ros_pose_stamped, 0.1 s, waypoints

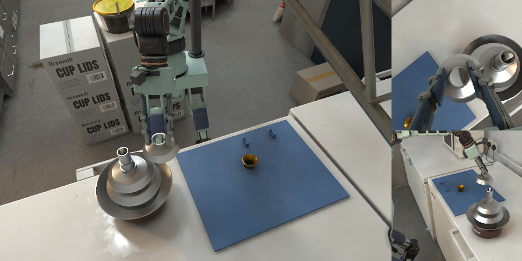R 676 -87 334, 48 -10 -87, -22 -98 -1, 40. Base. Camera 1136 -50 870, -65 9 -75, 16 99 -2
pose: {position: {x: 0.6764, y: -0.0873, z: 0.3341}, orientation: {x: 0.962, y: -0.108, z: 0.251, w: 0.021}}
gripper: {position: 0.0397}
base: {forward: 0.0000, left: 0.0000, turn_left: 0.000}

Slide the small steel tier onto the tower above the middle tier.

pose: {position: {x: 0.6894, y: -0.1076, z: 0.3593}, orientation: {x: 0.958, y: -0.129, z: 0.255, w: 0.030}}
gripper: {position: 0.0261}
base: {forward: 0.0005, left: 0.0001, turn_left: 0.000}
